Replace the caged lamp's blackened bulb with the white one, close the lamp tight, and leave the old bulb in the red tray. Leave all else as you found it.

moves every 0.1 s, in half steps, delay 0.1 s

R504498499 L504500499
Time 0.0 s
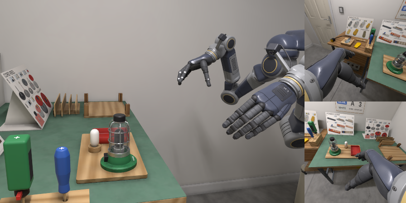C514 R548536500488587451401495515096t515488623i521606624m504606625r487607622l472604602e609557557 L556543393446578532559507580096t515512623i521394624m504394625r487393622l472396602e626564441

R504494499 L504496499
R502486499e500488500 L504486499e500488500
R501476497e501476497 L501476497e502476499
R503464497e501466497 L501466497e502466499
R504454499e498458501 L504456499e498458501
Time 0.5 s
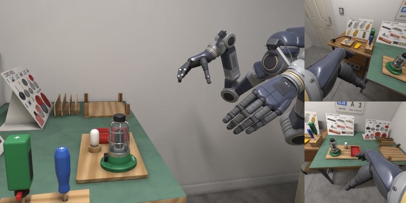C514 R548531500488587451401496515096t515488623i521606624m504606625r487607622l472604602e609552557 L556538393446578532559507580096t515512623i521394624m504394625r487393622l472396602e626559440

R504446499e493448504 L504446499e491450503
R504448499e493450504 L504448499e490452501
R504458499e497460499 L502458499e498460501
R502462499e501464497 L501462497e502462499
R503460497e502460499 L503460497e502460499
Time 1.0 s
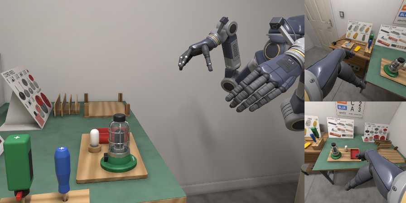C514 R548518500488587451401495515096t515488623i521606624m504606625r487607622l472604602e608539557 L556526393446578532559507580096t515512623i521394624m504394625r487393622l472396602e625547441

R504456499e500458500 L504456499e500458500
R504456499e498458501 L504456499e500458500
R502456499e497460499 L504458499e500458500
R501458497e499460498 L502458499e500460500
R503460497e502460499 L502458499e502460499
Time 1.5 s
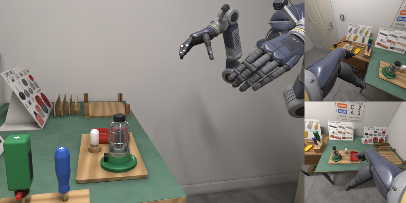C514 R548508500488587451401495515096t515488623i521606624m504606625r487607622l472604602e608530557 L556515393446578532559507580096t515512623i521394624m504394625r487393622l472396602e625538441

R504458499e502460499 L503458497e500460500
R504456499e500460500 L503458497e500460500
R504456499e500460500 L504458499e500460500
R504458499e500460500 L504460499e502460499
R504462499e501464497 L504462499e504462501
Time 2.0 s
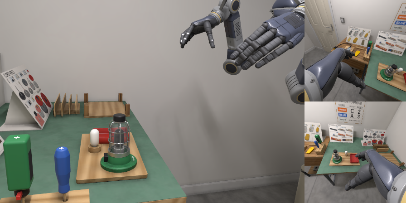C514 R548496500488587451401495515096t515488623i521606624m504606625r487607622l472604602e608518557 L556504393446578532559507580096t515512623i521394624m504394625r487393622l472396602e625526441

R504470499e507470496 L504470499e510468499
R503480497e507482496 L504480499e510480499
hold
hold
hold
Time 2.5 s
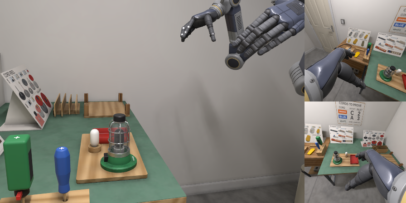C514 R548491500489587451401495515096t515488623i521606624m504606625r487607622l472604602e609512556 L556498393446578532559507581096t515512623i521394624m504394625r487393622l472396602e626520440

hold
hold
L503498497 B501500500
B506502499
B516506497
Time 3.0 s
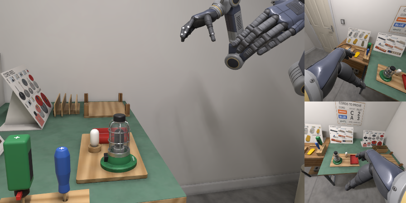C514 R548491500488587451401495515096t515488623i521606624m504606625r487607622l472604602e609512557 L556498393446578532559508580096t515512623i521394624m504394625r487393622l472396602e626519440

B527511496
B536514494
B543517493
B549519492
B552520492
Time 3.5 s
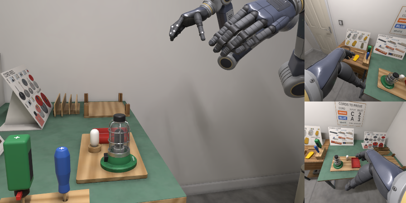C514 R534491490487587452402495517096t515488623i521606624m504606625r487607622l472604602e597512547 L539498383447578533560507579096t515512623i521394624m504394625r487393622l472396602e612519431

B553520491
B551520492
B547518492
B541516493
B534513494
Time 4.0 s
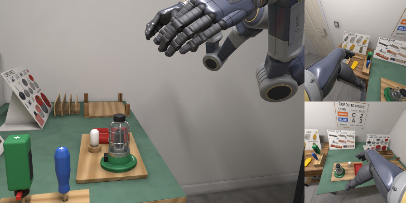C514 R509491475486587452402496521096t515488623i521606624m504606625r487607622l472604602e574512529 L511498368448578535563507577096t515512623i521394624m504394625r487393622l472396602e584519412

B524509496
B514505498
hold
hold
hold
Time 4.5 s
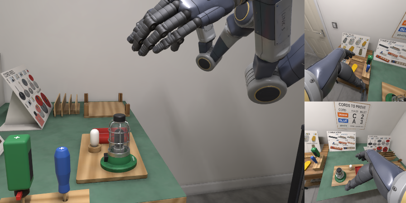C514 R504491472485587452402495522096t515488623i521606624m504606625r487607622l472604602e568512525 L505498365448578536564507577096t515512623i521394624m504394625r487393622l472396602e578519408

hold
hold
hold
R501498497 L501500497
Ri501500500m501500500r500484501l500495502
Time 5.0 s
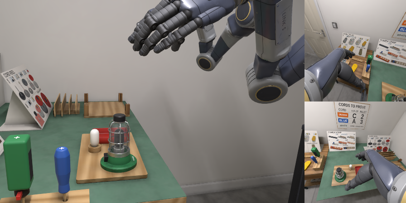C514 R503491472486587452402496521096t515488623i521606624m504606625r487607622l472604602e568512525 L504498365448578536564507577096t515512623i521394624m504394625r487393622l472396602e578519408

Ri502500500r500456492l502471507
Ri502500500m502500500r502438465l506442491
Rr503453448l507442463
Rr502479458l505468455
Rr501497481l501493468
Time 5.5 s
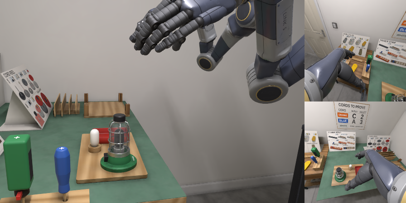C514 R504491472485587452402495522096t515488623i523606624m506606625r490540579l479539582e568512525 L505498365448578536564507577096t515512623i521394624m504394625r487393622l472396602e578519408

Rl500500490
R504500499t500502501i500496501m500498500r500501496l500501495
R497510491504492499500t500511501i500486501m500489500
R487522479508482497500t500511501i501486501m500488500
R471542465514466497500t500513501i501489500m500488500
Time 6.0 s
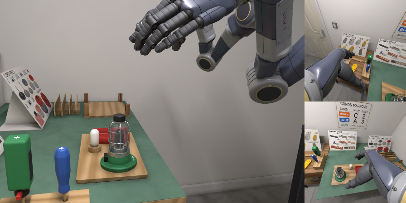C514 R502494470490588454401496515083t515497624i523593626m506597625r490540567l478539560e567512524 L505498365448578536564507577096t515512623i521394624m504394625r487393622l472396602e578519408

R461560452518454498500t500512500i500489500m500488500
R454570444522446501500t500512500i500489500m500488500
R453574442524444502500t500507500i500501500m500493500e466502482
R457576443523444505500t500508500i500497500m500496500r500500499l501500499e464498482
R460576444522442509500t499500500i500498500l501500500e463500479
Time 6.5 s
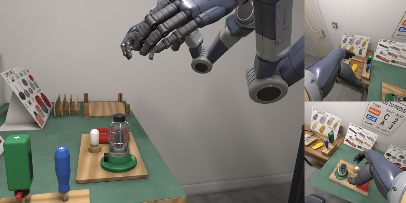C514 R492511458507595470405498470058t515510625i524584626m506583625r490540566l478539560e560514519 L505498365448578536564507577096t515512623i521394624m504394625r487393622l472396602e578519408

R460578446521442512500t500503500m500496500e464502476
R464580449522442514500t500506499i500497499m500496499
R467580452520444514500t501521497i499491499m500490498r500500498l500500498
R471578457516446516500t500502500i500498500m500498500r500500501l500499500
R478564467511454515500t500494501i500502501m500502501r500500501
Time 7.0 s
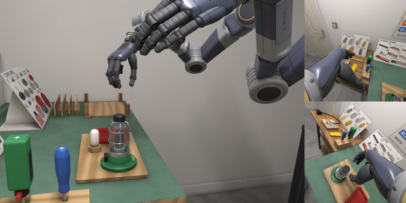C514 R480536445506600496438500421035t515525623i523575625m506575624r490540565l479539558e549514511 L505498365448578536564507577096t515512623i521394624m504394625r487393622l472396602e578519408

R488546479509468514500l500500501
R496524489505482509500i500502500
hold
hold
R504498499
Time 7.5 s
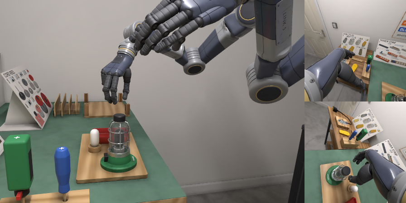C514 R478542442500600500452500412050t515515625i524579626m506579625r490540566l479539559e547515509 L505498365448578536564507577096t515512623i521394624m504394625r487393622l472396602e578519408

hold
hold
hold
R506496498
hold
hold
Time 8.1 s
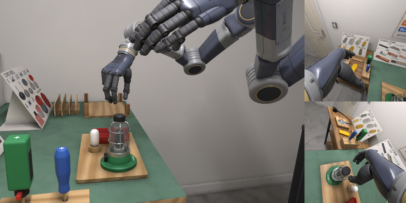C514 R478542442500600500451500413050t515515625i524579626m506579625r490540566l479539559e547515509 L505498365448578536564507577096t515512623i521394624m504394625r487393622l472396602e578519408

hold
R503502497500518500500e505504503
R503506497500542500500
R503512497500564500500
R503514497500582500500
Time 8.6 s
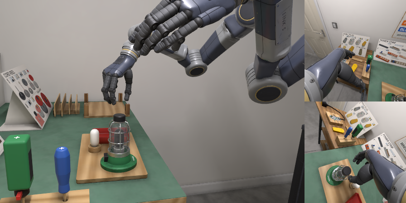C514 R478543442500600500434500425050t515515625i524579626m506579625r490540566l479539559e549517509 L505498365448578536564507577096t515512623i521394624m504394625r487393622l472396602e578520408

R504516494500594500500
R504516494503598501500
R503518495503598501500e484522446
R501518497503598501500e469512441
R503518497502596499500e459504436
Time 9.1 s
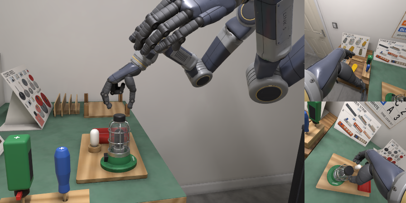C514 R478548441500600499400500504050t515514625i523579626m506579625r490540566l479539559e552526499 L505498365448578536564507577096t515512623i521394624m504394625r487393622l472396602e578519408

R505516496502592499500e457498434
R503512497503574501500
R503508497502552499500
R504504499502526499500
R504500499502508499500
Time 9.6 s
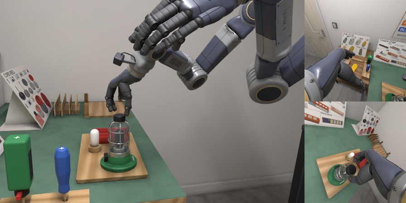C514 R478552441500600500425500566050t515514625i524579626m506579625r490540566l479539559e543526484 L505498365448578536564507577096t515512623i521394624m504394625r487393622l472396602e578519408

hold
hold
R503510501
R503524503t500506500i500496500m500496500
R503528501i500495500m500495500
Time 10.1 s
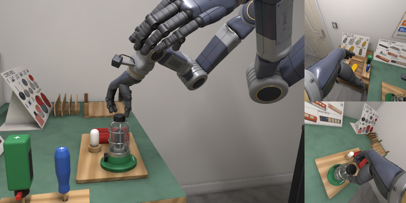C514 R478555441500600500426500567048t515515625i523579626m506578625r490540566l479539559e544527483 L505498365448578536564507577096t515512623i521394624m504394625r487393622l472396602e578519408

R502526499t500506500i500495500m500495500
R502516499t500505500i500494500m500495500
Rt500505500i500494500m500495500
Rt500500499i500499500m500495500
Rm500498500
Rt501516496i499491498m500494498r500500498l500500499
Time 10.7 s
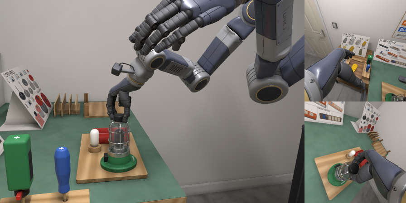C514 R478558442500600500426500567037t515520624i524573626m506571626r490540566l479539559e545528483 L505498365448578536564507577096t515512623i521394624m504394625r487393622l472396602e578519408

R504500499498498501500t502530491i499484496m500488495r500500497l500500497
R506500498498486501500t503532490i498482495m500486494r500500497l501500497
R506502498500474500500t503534488i498480494m500485494r500500497e510502522
R503502497500472500500t503536486i498477493m499483493r500500497l501501498
R503502497499474498500t501538485i498475493m499482493r500500497l501501498
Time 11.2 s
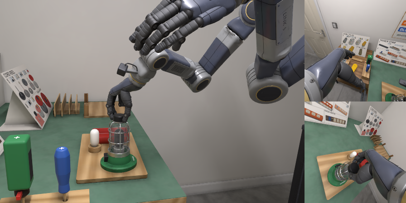C514 R479558442499600500418499558033t519524624i523575626m506570625r490540562l479539556e547529486 L505498365448578536564507577096t515512623i521394624m504394625r487393622l472396602e578519408

R503504495499478498500t499537485m500483493r500500497l500500498
R503504495499482498500t497537485r500500497l500500498
R503504495499486496500
R501504496499488496500t495537485i499479494r500501498l500501498
R503504495499488496500
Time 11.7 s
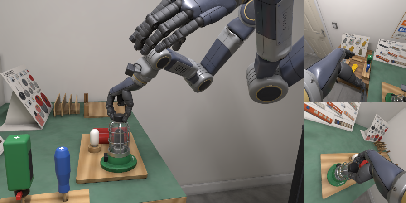C514 R478558442499600501410499544031t522524624i522571625m505569625r490540558l479540553e550530489 L505498365448578536564507577096t515512623i521394624m504394625r487393622l472396602e578519408

R503504495497486499500
R503504495497486499500t493537485r499501499l500501499
R503504495499488496500
R503504495499488496500t491537484m501483492r500501499
R503504495499486498500
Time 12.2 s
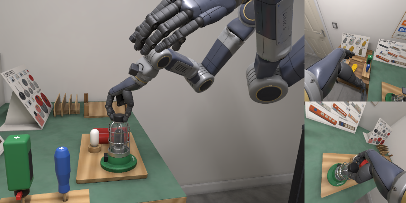C514 R478558442499600501407499537031t521524624i523571625m505569625r490541557l478542551e551530491 L505498365448578536564507577096t515512623i521394624m504394625r487393622l472396602e578519408

R503504495499486498500
R503504495499486496500t491537484i499480494r500501499
R503504495499486496500
R501504497499484498500
R502504499499482498500t497536485i498482495
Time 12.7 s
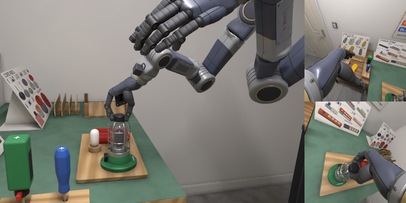C514 R478558441499600500404499527031t512525624i525570625m506571625r490542556l478542551e553530492 L505498365448578536564507577096t515512623i521394624m504394625r487393622l472396602e578519408

R503504503499482496500
Rt505536486i497485496m499479492
R503504503501496497500t507536486
R503504503
Rt508536486
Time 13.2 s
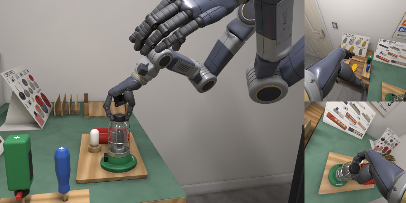C514 R478558441498600500401498517030t508525623i525569625m507572625r490542556l478542551e555531494 L505498365448578536564507577096t515512623i521394624m504394625r487393622l472396602e578519408

R503504503501498496500e494492506
R501502504501480496500t509536486i496484496m498479491e499490517
R501498504501458497500
R501498502501430497500
R501500502501408497500e502464561
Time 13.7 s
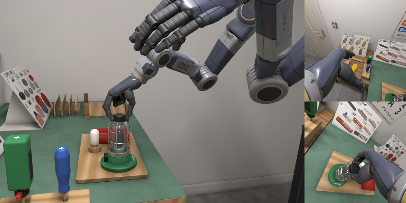C514 R478558441499600500400499494031t513524624i524570625m505571625r490542556l478542551e556530498 L505498365448578536564507577096t515512623i521394624m504394625r487393622l472396602e578519408

R501500502501400497500
R500500500501402497500t505538485
R500500500499404498500
R500500500499404498500
R499500498502402499500
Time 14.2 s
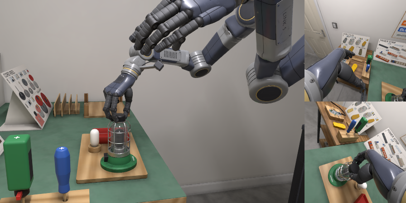C514 R479558442500600499444499417031t515524624i523570625m505570625r490542556l478542551e553518511 L505498365448578536564507577096t515512623i521394624m504394625r487393622l472396602e578519408

R501500497502398499500
R501500497500396500500
R501498497500396500500t502534488i498484496m501483493
R501498496503426501500t501516496i499493498m501492497e438458454
R503498495503468501500t500499500i500501500m499500500
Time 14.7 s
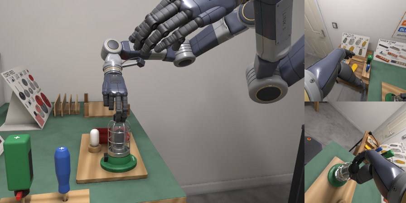C514 R478558442500600499536499407032t516523624i524570625m505569625r490542556l478542551e532505501 L505498365448578536564507577096t515512623i521394624m504394625r487393622l472396602e578520408

R503498497t499499500i500502500m499502500
Rt498498499i500503500m499504500
Rt498497499i500504500m500505500
Rt499494499i500506500m501506500r500498502l500499501
Rt499495500i500503500m501503500r500498506l500499503
